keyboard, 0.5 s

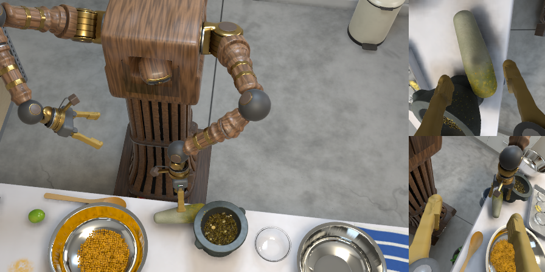R -279 1363 820, 81 59 9, 19 -11 -98, 100. L -18 1603 698, 3 93 -35, -11 36 93, 78. Camera 1709, 3 86 51, 100 -4 0

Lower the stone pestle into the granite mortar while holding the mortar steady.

L> d3
